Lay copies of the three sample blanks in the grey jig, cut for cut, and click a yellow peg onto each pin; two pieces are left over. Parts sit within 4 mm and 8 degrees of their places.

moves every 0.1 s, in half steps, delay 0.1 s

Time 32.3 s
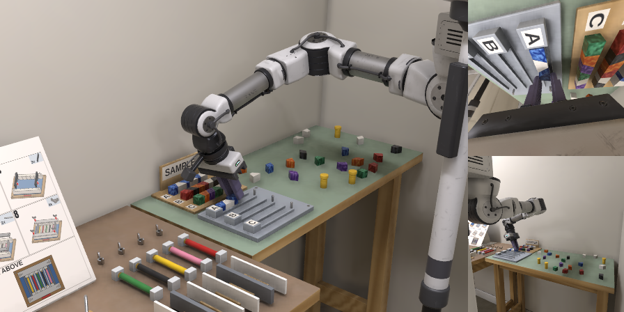C521 R502665614535590527422512561019e551585650

R495504497507500508500
R497506496512500516500
R499506497512498516500
R499504497509500512500
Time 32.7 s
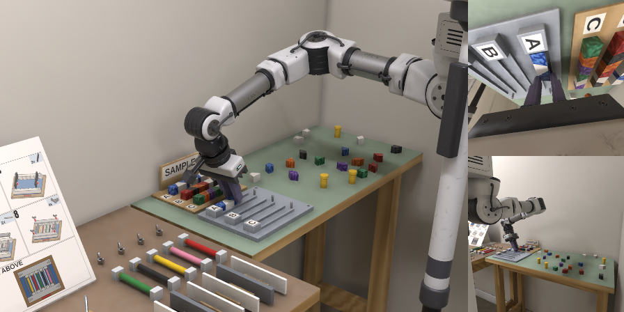C521 R502666613529590532421504562019e551585649

R499502497
hold
hold
R499502497500500500516
hold
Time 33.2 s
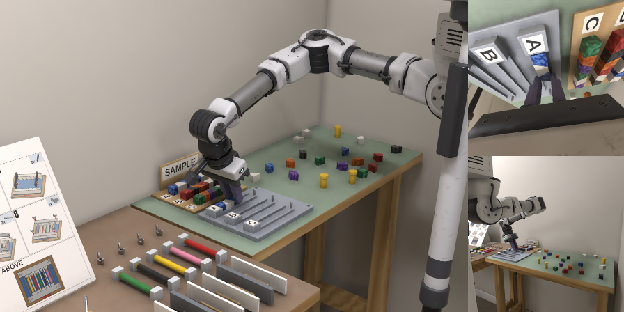C521 R502666613526590535422499562019e551584649

R498500499
hold
R500500500
hold
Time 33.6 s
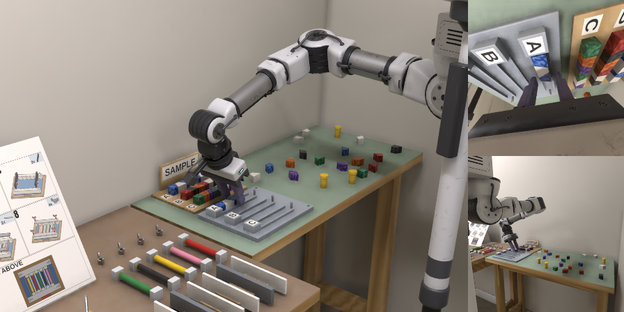C521 R501666613526590535421499562035e551584649

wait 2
R502494501
R502488501
R502482505499500502500
R502478513496500503500
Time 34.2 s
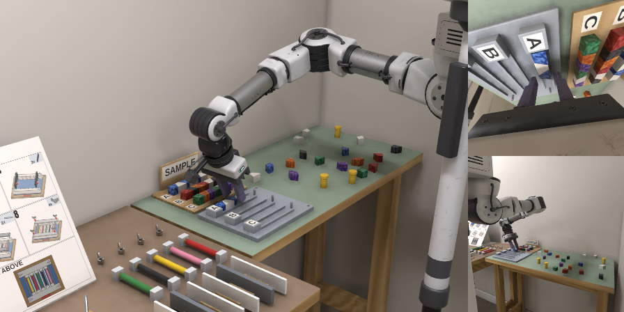C521 R502665613526590535421499562035e551583649

R509476533493498505500
R518476558486498508500
R527482586481500514500
R532492607474500518500
